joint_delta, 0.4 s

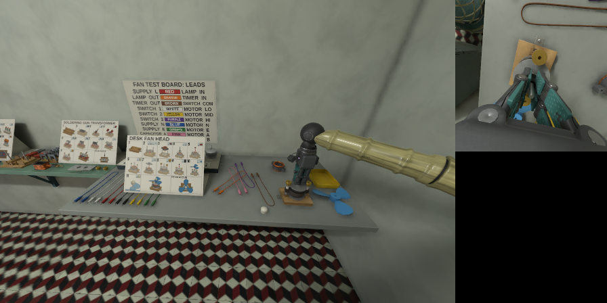R joints 106 59 83 105 100 94 -41, 719 -333 113, 0 0 -100, 100 -6 0, 11. Torso joints 478. Base. Camera 142 0 557, 89 1 -46, 1 -100 0

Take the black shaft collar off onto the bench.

R532492508485526530497497 B500500500
